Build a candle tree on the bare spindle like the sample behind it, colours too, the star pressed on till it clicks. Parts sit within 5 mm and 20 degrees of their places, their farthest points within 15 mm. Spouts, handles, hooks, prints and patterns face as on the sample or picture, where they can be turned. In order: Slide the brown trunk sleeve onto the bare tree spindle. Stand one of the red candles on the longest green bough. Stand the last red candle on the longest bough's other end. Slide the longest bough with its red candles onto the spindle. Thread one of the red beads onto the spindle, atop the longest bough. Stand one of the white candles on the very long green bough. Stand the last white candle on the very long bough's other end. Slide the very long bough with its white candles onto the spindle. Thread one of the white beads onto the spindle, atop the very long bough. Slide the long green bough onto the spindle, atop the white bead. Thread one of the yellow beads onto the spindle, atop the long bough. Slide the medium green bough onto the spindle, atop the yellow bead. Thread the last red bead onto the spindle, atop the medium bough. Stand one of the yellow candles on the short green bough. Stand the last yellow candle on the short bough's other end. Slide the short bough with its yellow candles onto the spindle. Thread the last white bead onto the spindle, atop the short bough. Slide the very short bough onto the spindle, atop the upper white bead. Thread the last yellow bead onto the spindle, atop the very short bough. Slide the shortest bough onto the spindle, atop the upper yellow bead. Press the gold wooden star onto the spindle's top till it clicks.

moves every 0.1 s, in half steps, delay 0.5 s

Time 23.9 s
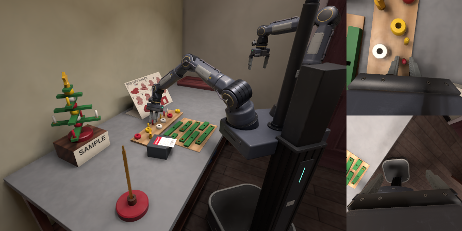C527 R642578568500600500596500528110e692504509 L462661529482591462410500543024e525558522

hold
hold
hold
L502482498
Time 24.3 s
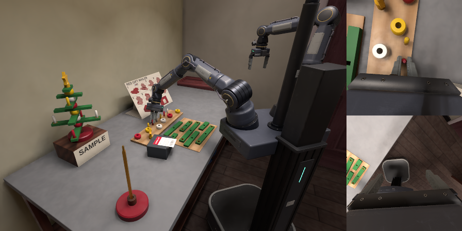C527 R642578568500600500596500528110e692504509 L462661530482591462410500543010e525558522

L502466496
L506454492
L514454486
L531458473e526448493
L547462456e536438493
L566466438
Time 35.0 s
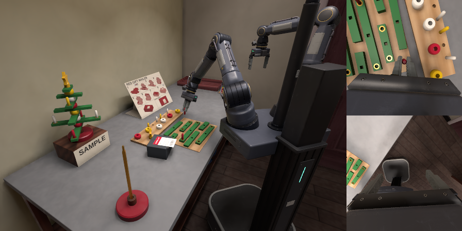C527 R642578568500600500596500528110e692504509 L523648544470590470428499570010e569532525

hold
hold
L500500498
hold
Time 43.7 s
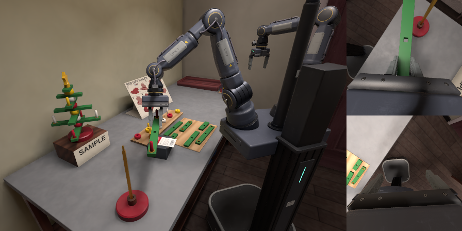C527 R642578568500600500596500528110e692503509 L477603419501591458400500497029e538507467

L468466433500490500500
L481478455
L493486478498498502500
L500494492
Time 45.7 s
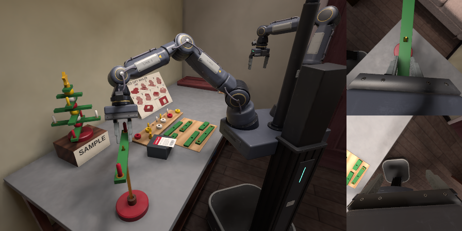C527 R642578568500600500596500528110e692503509 L456604385508588454401500483029e508531461

L502606500
L502602500
L504588498
L504564498
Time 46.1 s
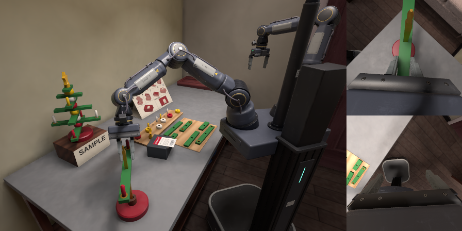C527 R642578568500600500596500528110e692503509 L456626385508588454401500483029e501541462

L502542498
L502528498500500500510
L502512498e496514504
hold
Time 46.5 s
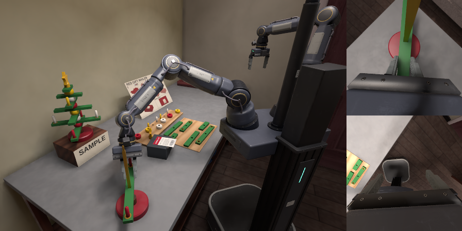C527 R642578568500600500596500528110e692504509 L456648385508588454401500483029e496553460

hold
hold
hold
hold
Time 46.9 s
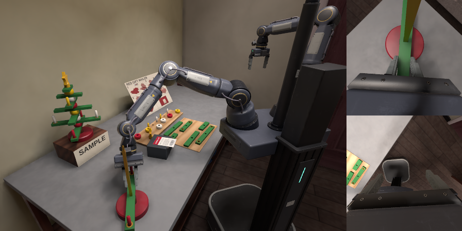C527 R642578568500600500596500528110e692503509 L456654385508588454401500483029e494558460

hold
hold
L502498500
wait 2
L500486514
L497472530
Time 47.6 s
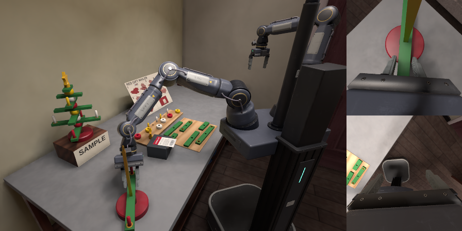C527 R642578568500600500596500528110e692503509 L456654385508588454401500483039e494558460

L493460542
L494456548
L494454550
L494456552500500500513
L492464560498502500500
L490476572496506500500e518484555
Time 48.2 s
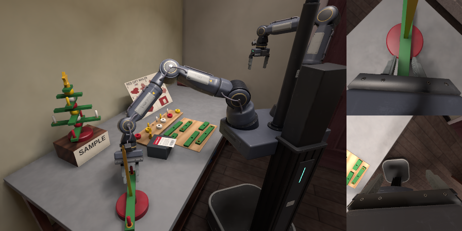C527 R642578568500600500596500528110e692503509 L455650390508588454401500483039e496554464

L489488588494512498500e518494569
L489500598492514498500e521504577
L488506608490516498500
L488506610490516500500
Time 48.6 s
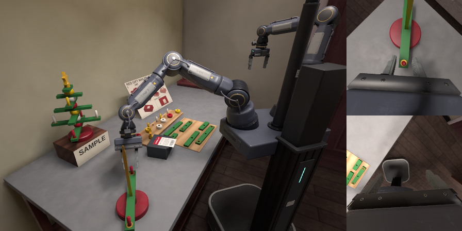C527 R642578568500600500596500528110e692503509 L453641402508588453401500484039e499548472

L488504608490516500500
L489504606490516500500
L487504606492516500500e530522569
L488506610492518500500
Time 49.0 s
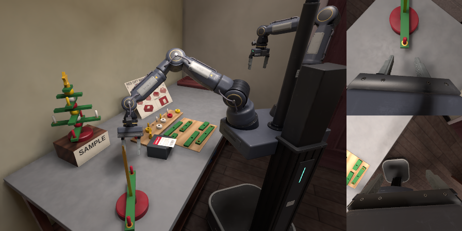C527 R642578568500600500596500528110e692504509 L451641422504585448400500493052e504547487

L486506611490518500500
L488506608490516500500
L485504607490516500500
L486506609492516502500
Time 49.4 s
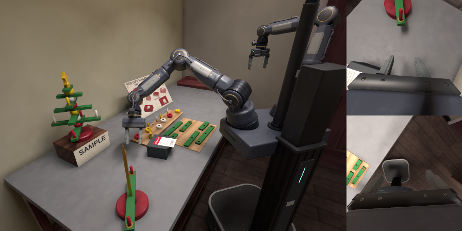C527 R642578568500600500596500528110e692503509 L448642445497581442400500505052e511550502

L487512604492516502500e527544543
L491520590492514502500
L494530558
L497532522498504500500
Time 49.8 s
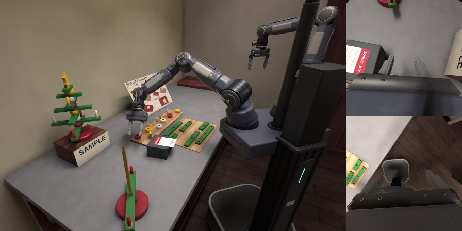C527 R642578568500600500596500528110e692503509 L445643468489577437401500517052e517556514

L500522502
hold
hold
hold
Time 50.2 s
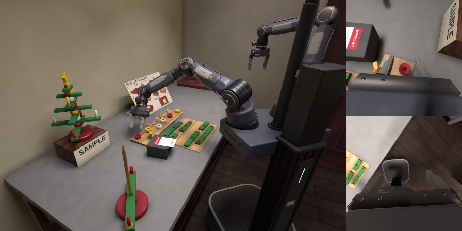C527 R642578568500600500596500528110e692503509 L443647487482573434404500526052e521565521

L502518500
L500536500
L500544500
L500540498
L502538498
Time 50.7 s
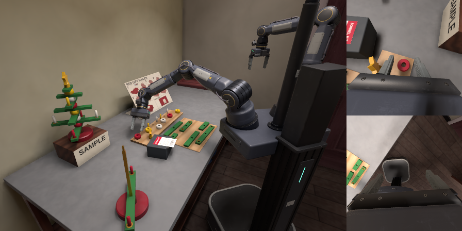C527 R642578568500600500596500528110e692503509 L443650488482573434404500527052e521568521

L502530498
L502516500
L502504500
hold
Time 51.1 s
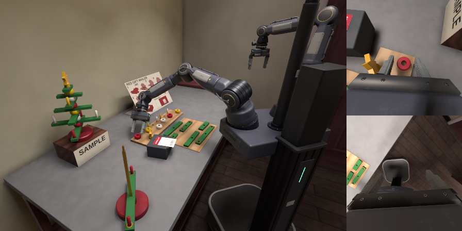C527 R642578568500600500596500528110e692503509 L442658488482573434404501527052e519574520

L502498498500500500460
L502498498500500500460
L502498498500500500460
L502498498502500502460
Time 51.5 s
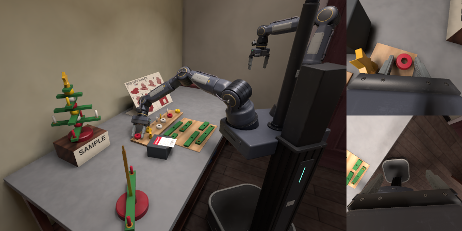C527 R642578568500600500596500528110e692503509 L442663488482573434404501527052e518577520

L502498498502500502490
L502498500500500500490
L502498500500500500490
L502498498500500500500
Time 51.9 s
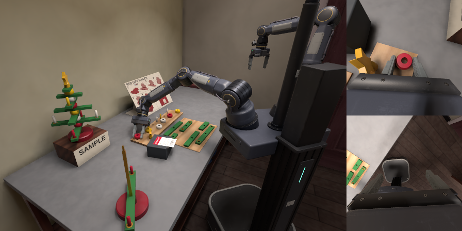C527 R642578568500600500596500528110e692503509 L442663488482573434404501527040e518577520

L502498498
hold
hold
hold
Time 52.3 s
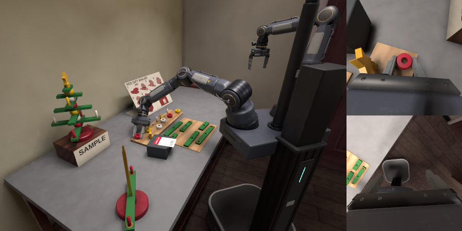C527 R642578568500600500596500528110e692503509 L443663488482573434404500527039e518577520

L502478498
L502456494
L505436478e512452504
L509426458500498500500
L512426434500496500500
L513434416
L515440405500496500500
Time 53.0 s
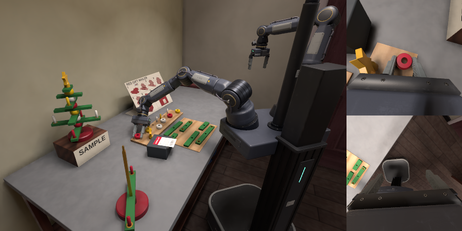C527 R642578568500600500596500528110e692503509 L442661488482573434404500527039e519573520

L515442405498494500500
L517440403498494500500e497452474
L517440403500496500500e497452470
L515442407500496500500
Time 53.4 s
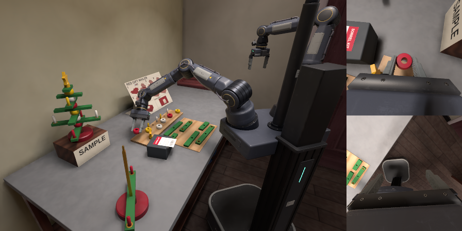C527 R642578568500600500596500528110e692504509 L444647478483573434403500526039e520560518

L515440403500494500500
L515440405
L517440405500496500500
L517442405498496500500
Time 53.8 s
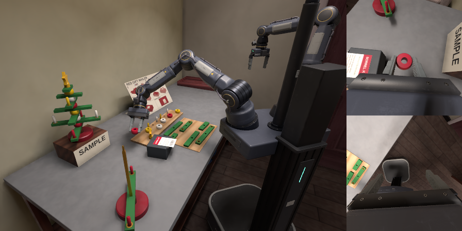C527 R642578568500600500596500528110e692503509 L447635458485573434403500522039e520549512

L517440405498494500500e497466456
L515440405e496468454
L515440405500496500500e498466450
L517440403500496502500e498466444
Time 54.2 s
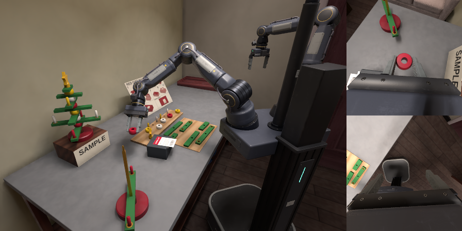C527 R642578568500600500596500528110e692503509 L449623438487574434402500520039e518538502

L517440405500494502500e498470444
L517440405e498474444
L515442405500496500500
L515444407500496500500
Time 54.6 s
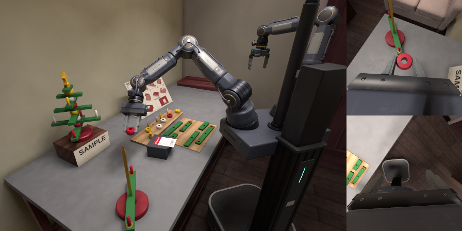C527 R642578568500600500596500528110e692504509 L452611419489573433401500516039e518531492

L515448417500496500500
L512458436
L509470456498498500500
L505486478
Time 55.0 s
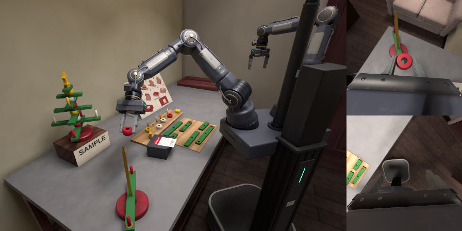C527 R642578568500600500596500528110e692503509 L454599399491573433401500513039e517525480

L504494492
hold
hold
L505502480
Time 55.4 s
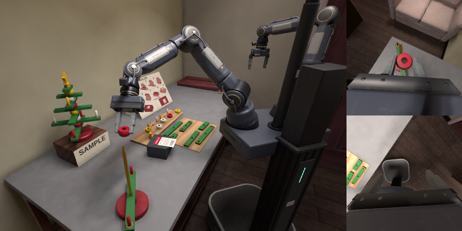C527 R642578568500600500596500528110e692503509 L456589384493573432401500511039e517522471

L507504460
L508508448
L508512450
L507522468
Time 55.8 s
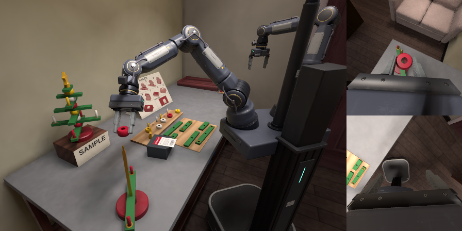C527 R642578568500600500596500528110e692503509 L457588382493573432401500510039e517522471

L504530486
L504534498
L504540500e482520505
L502554500e478526505
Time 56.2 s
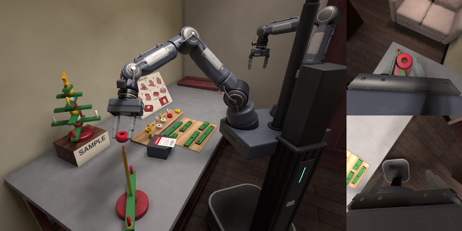C527 R642578568500600500596500528110e692503509 L458590373494573432401501510039e514524466

L502570500e472536503
L502590500e466546503
L502602500e460556501
L504608498e460564499
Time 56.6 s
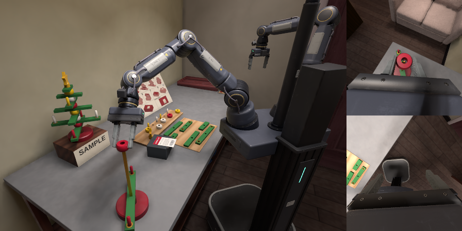C527 R642578568500600500596500528110e692503509 L458598371493573432401500510039e511527465

L504610498e462568497
L502608500502500502500e464572495
L502604500
L502590500
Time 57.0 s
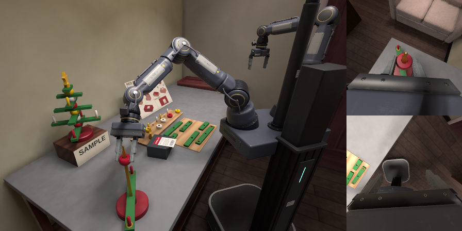C527 R642578568500600500596500528110e692503509 L458615371493573432401501510039e504537466

L502570500
L502544500
L502526500500500500513
L502512500
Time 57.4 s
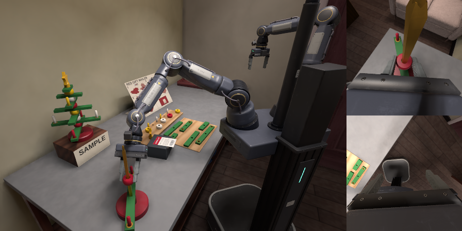C527 R642578568500600500596500528110e692504509 L458638371493573432400500510039e497551465

hold
hold
hold
hold
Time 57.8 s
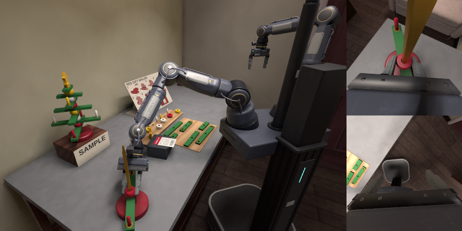C527 R642578568500600500596500528110e692504509 L458650371493573432400500510039e494560465

hold
hold
L502484512
L505468526
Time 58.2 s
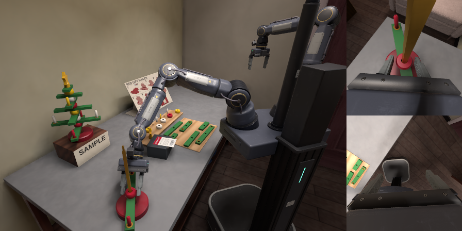C527 R642578568500600500596500528110e692504509 L458650371493573432400500510052e494560465

L507456538500498500500
L516458548500496500472
L528466563502486500500
L543480577504476500500
L555492586506468500500
L561498594506464500500e524494571
